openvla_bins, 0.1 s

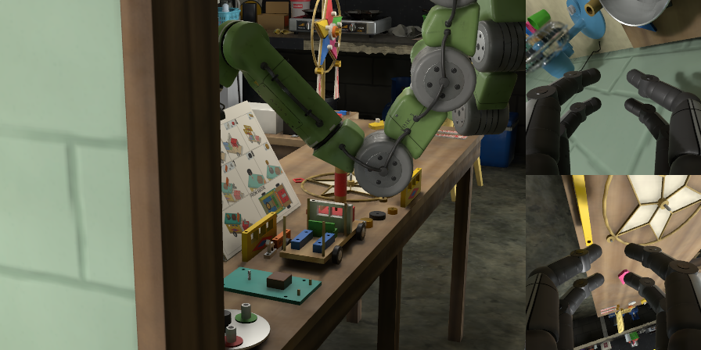R 380 -105 2231, -8 71 70, -90 -35 25, 23, tips 19 -19 147, 18 20 147, -18 20 147, -18 -19 147. L -211 -48 1487, -70 66 28, 40 68 -61, 27, tips 18 21 146, 18 -22 147, -18 -22 147, -18 21 147. Base. Camera 677, -1 -96 -27

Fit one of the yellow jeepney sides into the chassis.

129 139 127 117 129 126 46 128 128 128 128 128 128 128 128 128 128 128 128 128 128 127 128 128 128 53 128 128 128 128 128 128 128 128 128 128 128 128 128 128 128
